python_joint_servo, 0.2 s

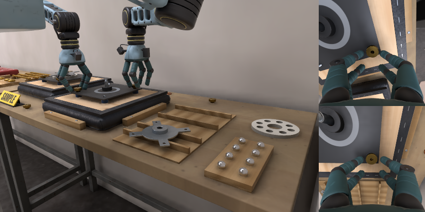R joints 60 38 -77 108 66 -91 66, 423 -116 91, 0 0 -100, 100 2 0, 35, tips 19 -25 131, 19 26 131, -19 26 131, -19 -26 131. L joints 86 32 -112 130 -109 73 -98, 289 70 84, 0 -1 -100, -95 32 0, 34, tips 19 25 131, 19 -25 131, -19 -24 131, -19 24 131. Torso joints 740. Base. Camera -182 -669 255, 76 58 -30, 60 -80 -3
right.servo_j([1.050, 0.667, -1.342, 1.879, 1.150, -1.590, 1.144])
right.gripper.move(0.035)
right.move_thumb(0.019, -0.025, 0.131)
right.move_index(0.019, 0.026, 0.131)
right.move_middle(-0.019, 0.026, 0.131)
right.move_ring(-0.019, -0.026, 0.131)
left.servo_j([1.498, 0.566, -1.962, 2.264, -1.906, 1.278, -1.708])
left.gripper.move(0.034)
left.move_thumb(0.019, 0.025, 0.131)
left.move_index(0.019, -0.025, 0.131)
left.move_middle(-0.019, -0.024, 0.131)
left.move_ring(-0.019, 0.024, 0.131)
torso.move(0.740)
base.move(0.000, 0.000, 0.000)

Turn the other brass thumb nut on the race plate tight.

right.servo_j([1.038, 0.670, -1.349, 1.875, 1.137, -1.578, 1.141])
right.move_middle(-0.019, 0.025, 0.131)
right.move_ring(-0.019, -0.027, 0.131)
